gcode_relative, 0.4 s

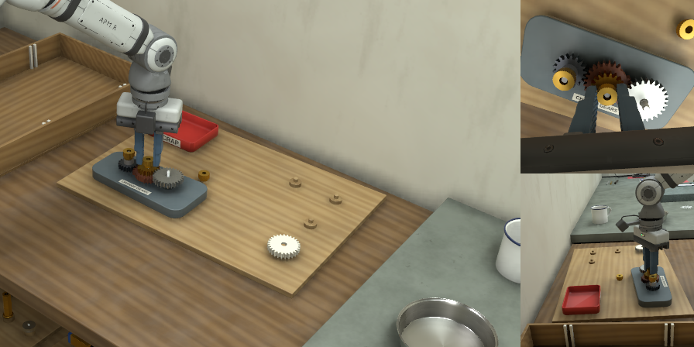R 598 -126 80, 0 1 -100, 47 -88 -1, 20. Base. Camera -466 -998 948, 72 43 -54, 55 -83 9

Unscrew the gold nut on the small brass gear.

G91 G1 X0.0 Y0.0 Z0.0 A-0.2 B-0.3 C45.5 S10.3
